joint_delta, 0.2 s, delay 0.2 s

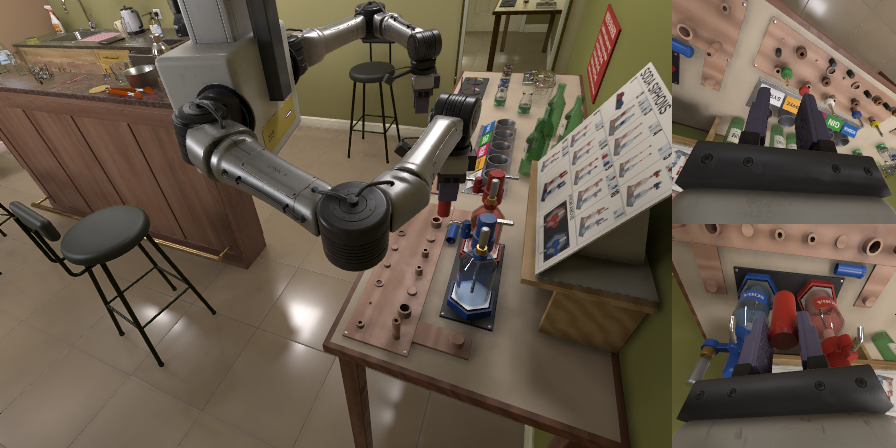R joints 81 33 -80 105 -96 97 -115, 503 -116 272, -1 0 -100, -11 99 0, 28. L joints 95 65 -96 124 91 -88 69, 418 298 283, 0 0 -100, -16 99 0, 29. Torso joints 454. Base. Camera 472 -793 751, -25 72 -65, 97 24 -10

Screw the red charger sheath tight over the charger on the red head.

R598439496366568532359497 L484500515500495496500500 T502 B500500500
